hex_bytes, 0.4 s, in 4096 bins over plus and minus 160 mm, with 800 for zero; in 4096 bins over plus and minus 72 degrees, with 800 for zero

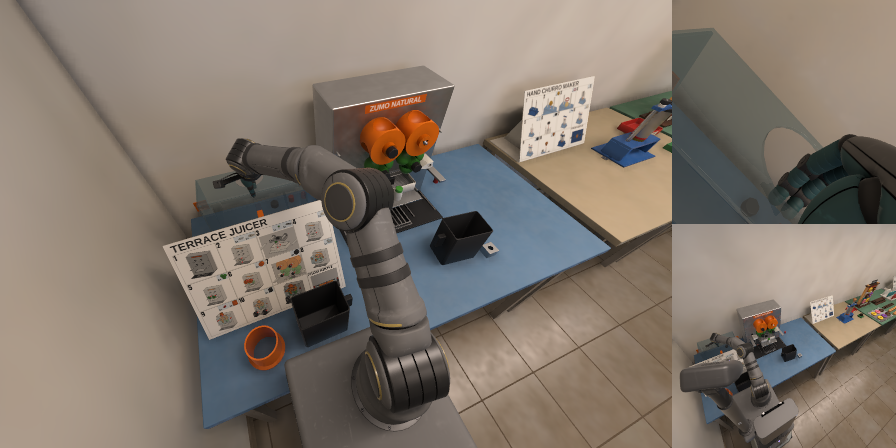R -248 542 578, 0 100 0, -35 0 94, 23, tips 13 24 104, 18 59 105, 3 60 106. Base. Camera 786, 0 77 64, 100 0 0

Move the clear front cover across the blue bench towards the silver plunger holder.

8017CE66A800800800E47800800800800800800800800800800800800
